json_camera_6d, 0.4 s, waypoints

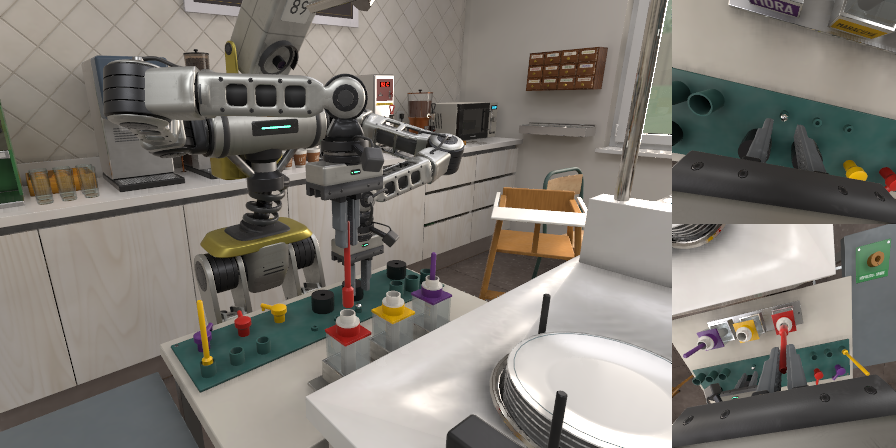R 16 22 641, 3 95 30, -80 20 -57, 9. L 50 141 924, 3 95 30, -80 20 -57, 31. Base. Camera 1279, -2 -95 -30
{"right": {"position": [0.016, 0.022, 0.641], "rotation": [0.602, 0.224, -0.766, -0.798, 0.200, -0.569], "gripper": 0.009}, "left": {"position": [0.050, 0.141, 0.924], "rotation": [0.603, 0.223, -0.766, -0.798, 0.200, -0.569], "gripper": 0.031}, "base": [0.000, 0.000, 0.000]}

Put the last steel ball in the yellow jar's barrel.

{"right": {"position": [0.017, 0.065, 0.656], "rotation": [0.602, 0.224, -0.766, -0.798, 0.200, -0.569], "gripper": 0.000}, "left": {"position": [0.051, 0.171, 0.934], "rotation": [0.603, 0.223, -0.766, -0.798, 0.199, -0.569], "gripper": 0.031}, "base": [0.000, 0.000, 0.000]}
